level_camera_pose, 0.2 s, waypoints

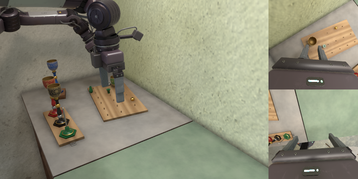R -82 295 652, 0 100 0, 43 0 -90, 110. L -188 413 1314, 50 86 -9, -15 -1 -99, 32. Base. Camera 1406, -3 42 91, 100 6 0
R480574413500600500543500410110 L453603579550586491485499401032 B500500500

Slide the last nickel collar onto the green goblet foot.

L456613584550586489481499402032
